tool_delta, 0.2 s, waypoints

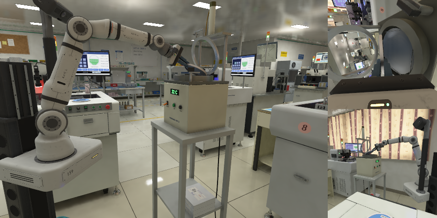R 134 -44 1093, 78 47 41, -42 88 -22, 8. Camera 868, 0 21 98, 100 -1 0

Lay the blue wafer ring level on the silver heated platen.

R500507503500500500493
